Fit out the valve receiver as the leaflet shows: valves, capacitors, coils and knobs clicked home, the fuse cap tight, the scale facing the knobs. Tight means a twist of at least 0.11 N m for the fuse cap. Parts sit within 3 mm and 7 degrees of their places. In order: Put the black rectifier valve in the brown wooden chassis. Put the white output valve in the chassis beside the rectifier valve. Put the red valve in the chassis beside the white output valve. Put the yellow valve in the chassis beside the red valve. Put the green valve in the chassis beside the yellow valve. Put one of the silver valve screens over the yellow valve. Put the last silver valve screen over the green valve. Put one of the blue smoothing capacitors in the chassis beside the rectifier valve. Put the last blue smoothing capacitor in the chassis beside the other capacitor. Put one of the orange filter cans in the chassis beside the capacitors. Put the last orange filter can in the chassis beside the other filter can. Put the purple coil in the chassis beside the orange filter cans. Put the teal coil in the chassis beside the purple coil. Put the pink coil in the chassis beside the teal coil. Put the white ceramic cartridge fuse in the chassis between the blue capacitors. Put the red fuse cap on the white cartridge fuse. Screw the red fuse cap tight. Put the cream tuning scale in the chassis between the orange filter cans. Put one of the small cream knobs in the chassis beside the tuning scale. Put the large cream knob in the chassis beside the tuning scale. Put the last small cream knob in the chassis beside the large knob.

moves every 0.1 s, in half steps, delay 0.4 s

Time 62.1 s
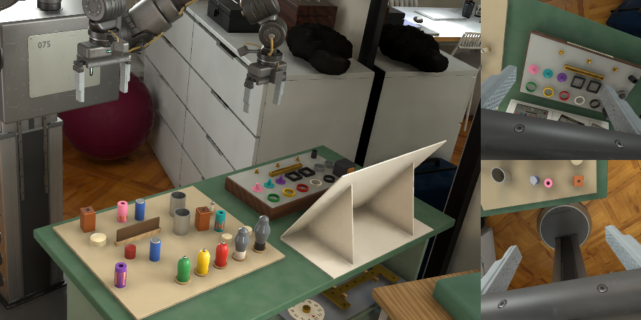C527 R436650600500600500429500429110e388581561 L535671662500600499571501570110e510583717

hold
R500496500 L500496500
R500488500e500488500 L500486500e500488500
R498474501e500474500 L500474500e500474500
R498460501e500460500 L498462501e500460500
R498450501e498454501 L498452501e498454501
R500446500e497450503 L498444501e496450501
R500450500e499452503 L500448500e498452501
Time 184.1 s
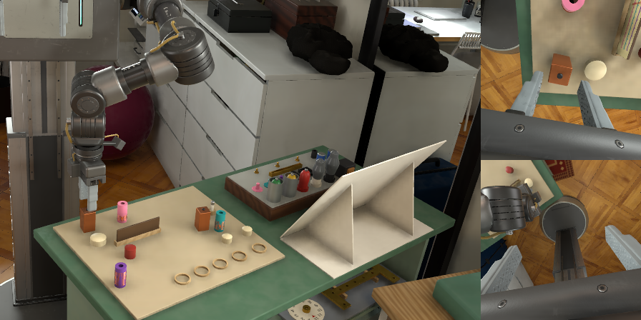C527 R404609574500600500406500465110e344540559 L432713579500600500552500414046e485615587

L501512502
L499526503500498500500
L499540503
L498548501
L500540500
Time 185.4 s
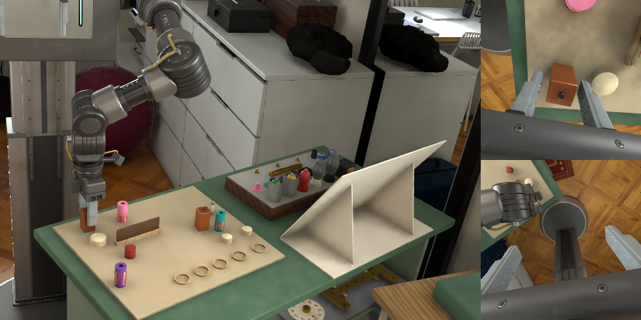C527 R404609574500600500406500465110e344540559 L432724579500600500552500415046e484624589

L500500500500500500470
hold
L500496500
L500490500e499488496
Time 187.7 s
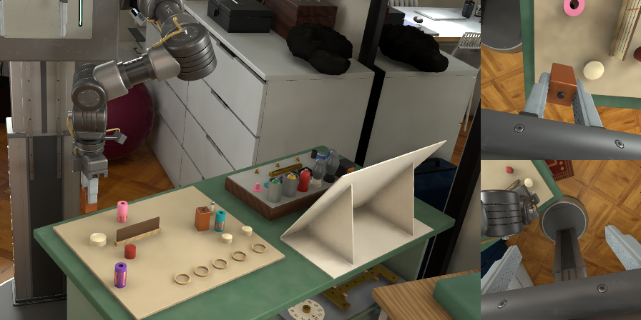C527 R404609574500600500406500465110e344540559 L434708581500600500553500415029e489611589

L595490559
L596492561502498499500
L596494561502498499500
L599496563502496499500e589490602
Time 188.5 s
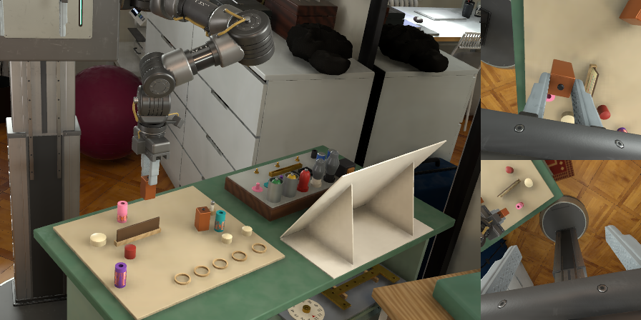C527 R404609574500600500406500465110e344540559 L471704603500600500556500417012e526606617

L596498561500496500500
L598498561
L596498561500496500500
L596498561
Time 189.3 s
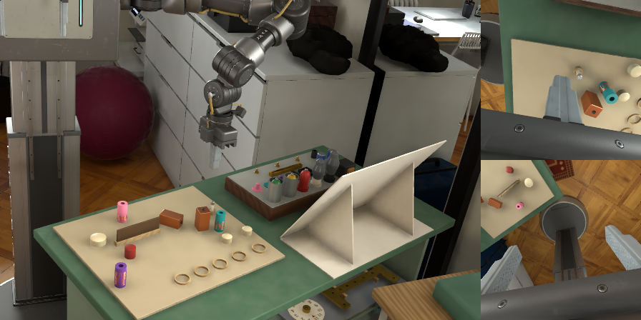C527 R404609574500600500406500465110e344540559 L511703627499600500559500419000e545604672

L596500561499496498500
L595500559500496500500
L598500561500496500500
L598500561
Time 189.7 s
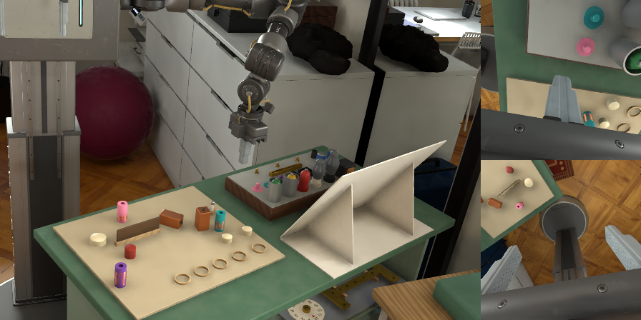C527 R404609574500600500406500465110e344540559 L531703639499600500560500420000e543604693

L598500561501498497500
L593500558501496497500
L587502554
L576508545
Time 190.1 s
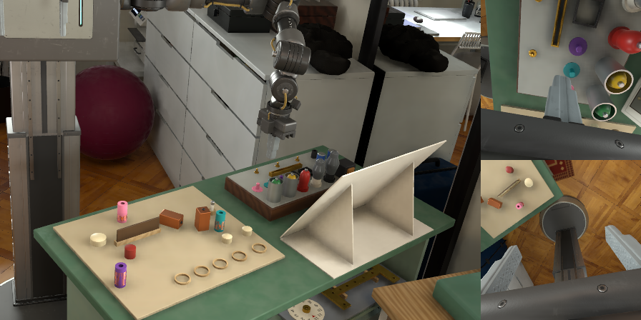C527 R404609574500600500406500465110e344540559 L551703651499600500562500422000e540605705

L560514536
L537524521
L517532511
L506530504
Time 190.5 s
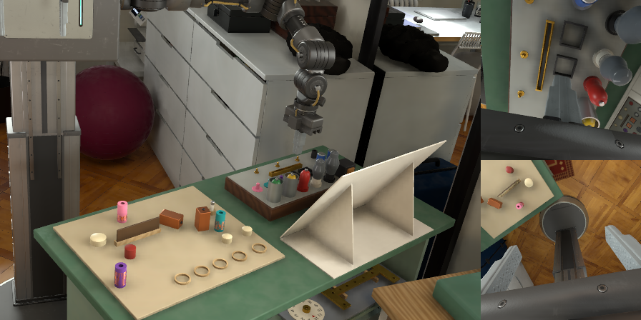C527 R404609574500600500406500465110e344540559 L570703663500600500564500423000e540604707

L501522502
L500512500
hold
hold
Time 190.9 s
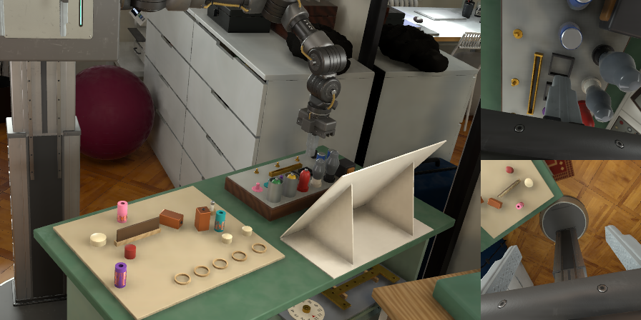C527 R404609574500600500406500465110e344540559 L577709667500600500564500423000e541605703

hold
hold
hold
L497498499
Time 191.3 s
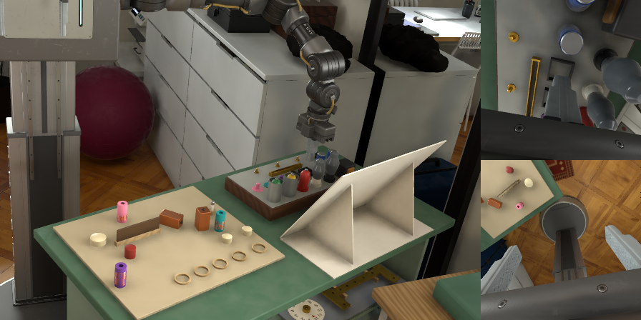C527 R404609574500600500406500465110e344540559 L577711667500600500564500423000e541605702

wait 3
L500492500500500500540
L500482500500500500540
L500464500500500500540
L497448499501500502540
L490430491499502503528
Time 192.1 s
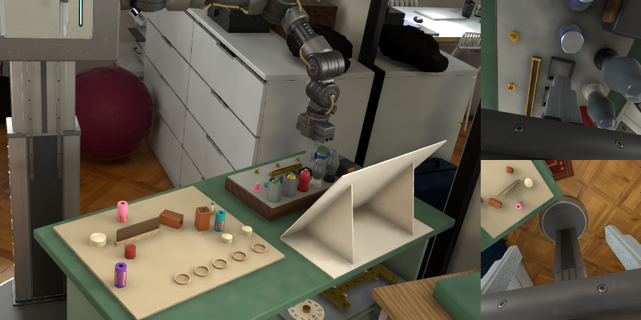C527 R404609574500600500406500465110e344540559 L577711667500600500564500423000e541605703

L479424482499506503500e490498525
L456440459496516506500e494500513
L436468440494524508500e501500496
L423488428493528511500e505500479
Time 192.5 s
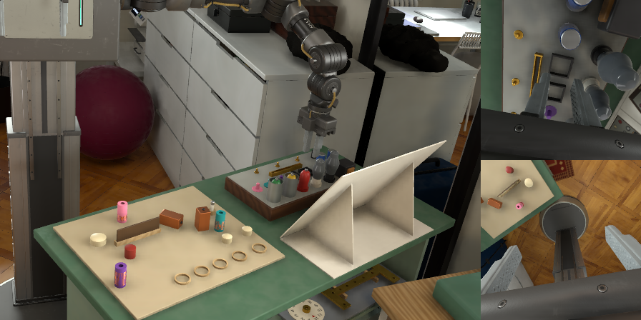C527 R404609574500600500406500465110e344540559 L577702666500600500564500423042e540604707

L417498423493528511500
L417500423494528513500
L417500428496528512500
L416498426496530512500
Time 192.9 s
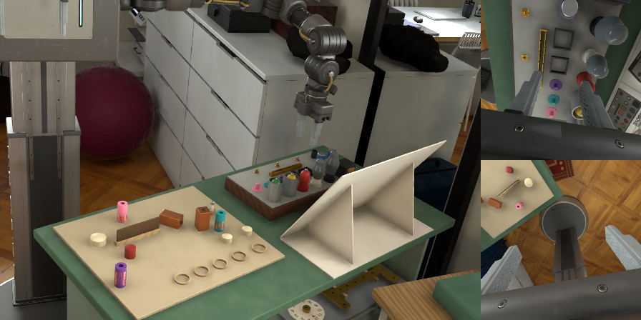C527 R404609574500600500406500465110e344540559 L567692658496600497554500416048e539604708

L417498428496530512500
L418500425496528512500
L418500425496528514500
L419498427496528514500
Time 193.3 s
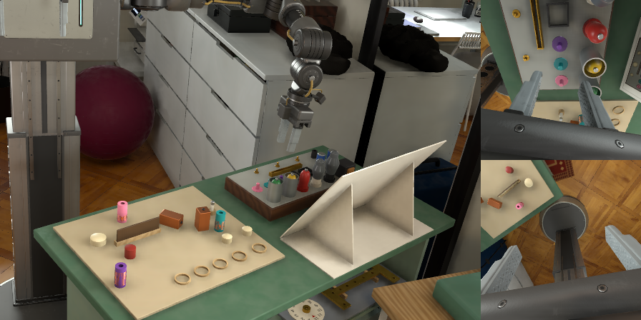C527 R404609574500600500406500465110e344540559 L550692643488599495536500407048e542603699

L417498428496528514500e510490420
L418498431498528513500
L420498429500528513500
L418498430500530513500
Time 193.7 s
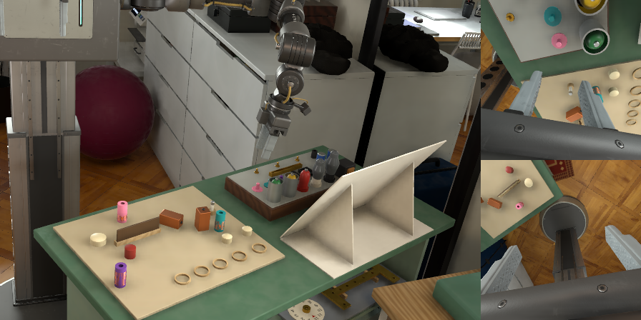C527 R404609574500600500406500465110e344540559 L533692628478598497516500401048e545602685

L420498429500528513500
L420498431500528513500e485496399
L420500431502528512500
L422504430502528512500
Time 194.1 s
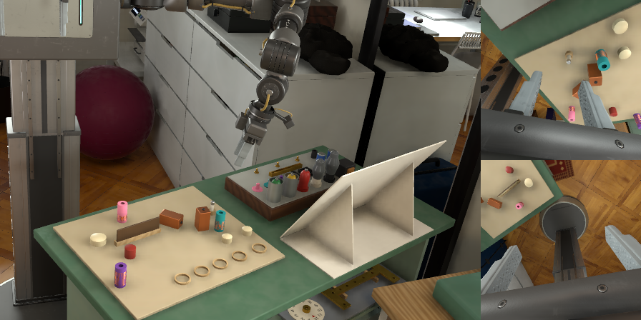C527 R404609574500600500406500465110e344540558 L517692614469595502496501400048e545601666

L425514433502526512500
L445544452501520508500
L467574473501512504500
L488586491501504502500
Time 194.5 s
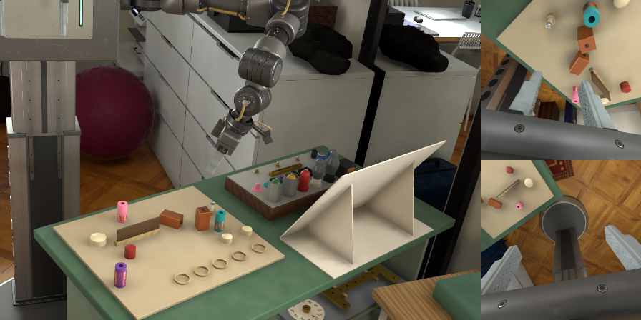C527 R404609574500600500406500465110e344540559 L500692600463592510476500403048e541602645

L497580499
L501566502
L501550502
L500534500
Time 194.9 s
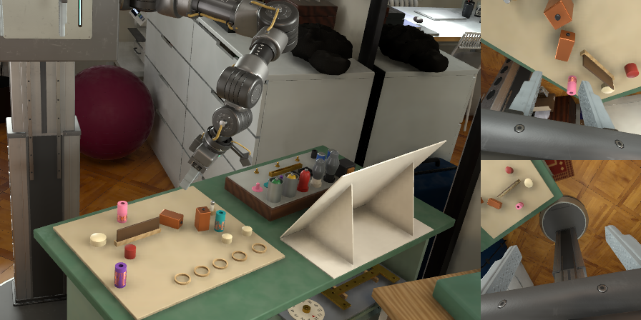C527 R404609574500600500406500465110e344540559 L490702591460590516464501407048e535610631

L500520500
L500510500
hold
hold
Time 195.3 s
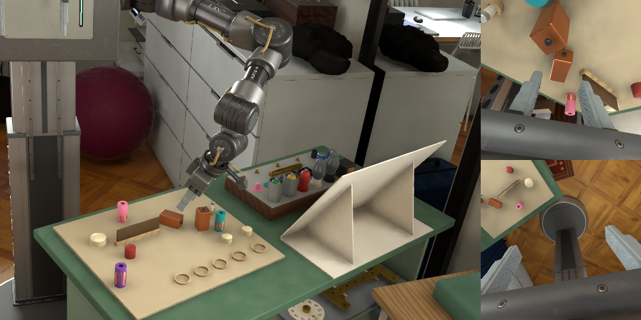C527 R404609574500600500406500465110e344540559 L490715591459590516464500407048e533617629

hold
hold
L496506501
L491514503
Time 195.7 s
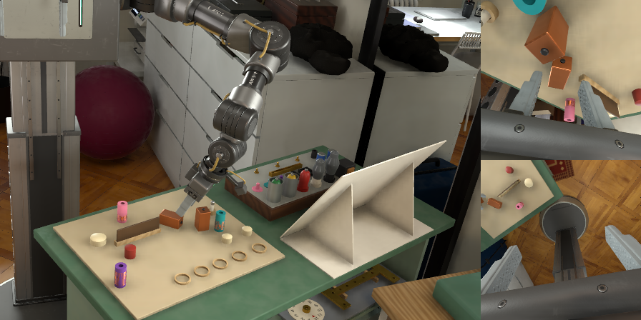C527 R404609574500600500406500465110e344540559 L490717591459590516464500407048e532617629

L483530506e492514490
L479540507
L477546508
L479542507
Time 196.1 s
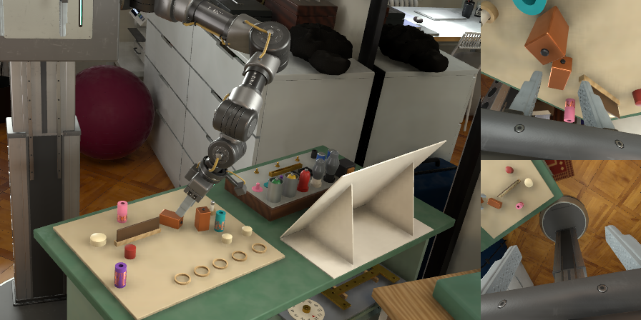C527 R404609574500600500406500465110e344540559 L489718591459590516464500407048e532618629

L485530505
L491518503
L496508501
hold
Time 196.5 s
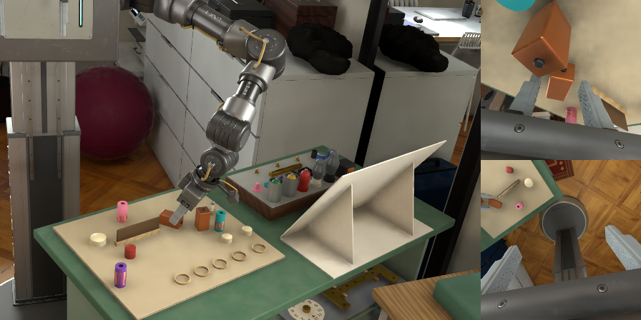C527 R404609574500600500406500465110e344540559 L485727593459590516464500407048e530623627

L500500500
L500500500500498500460
L500500500500498500460
L500500500500500500460
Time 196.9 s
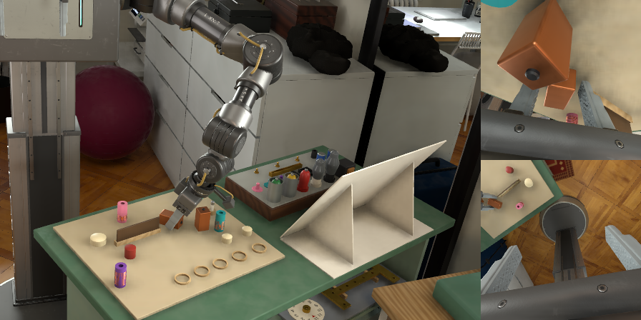C527 R404609574500600500406500465110e344540559 L484729593459590516465500407048e529625627

L500500500500502500460
L500500500500500500470
hold
L500498500
L500490500
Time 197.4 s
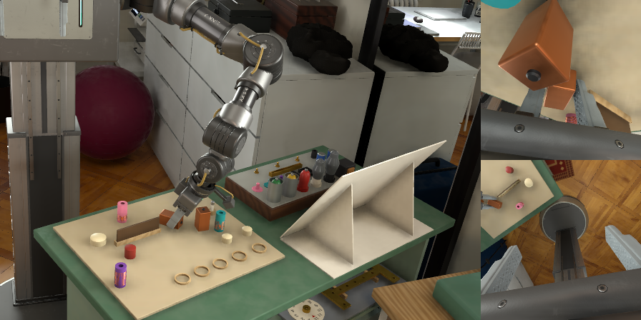C527 R404609574500600500406500465110e344540559 L484729593459590515465500406029e529625627

L500480500
L498464501
L498448501
L500444500
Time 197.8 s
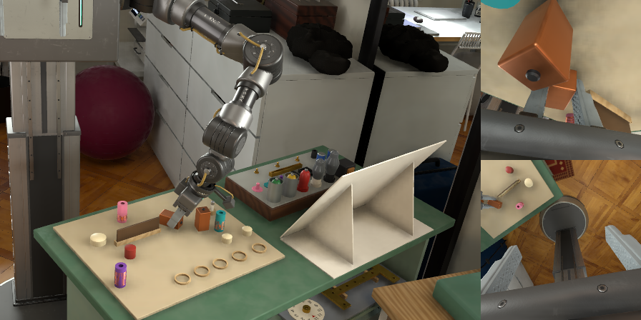C527 R404609574500600500406500465110e344540559 L484729593459590515465500406029e529625627

L500448500
L500464500
L499476498
L498490501
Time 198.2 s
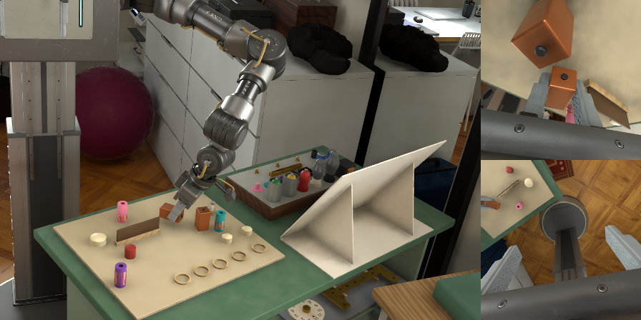C527 R404609574500600500406500465110e344540559 L484721593459590515465500406029e532620629

hold
hold
hold
hold
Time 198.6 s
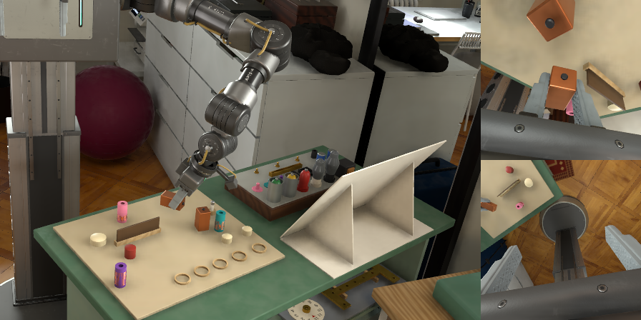C527 R404609574500600500406500465110e344540559 L484714593459590515465500406029e533617630

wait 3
L501500502499502498500
L501500504499506496500
L502500506497510492500
L505500507493514487500
L507500508492520484500
L508500512491524480500
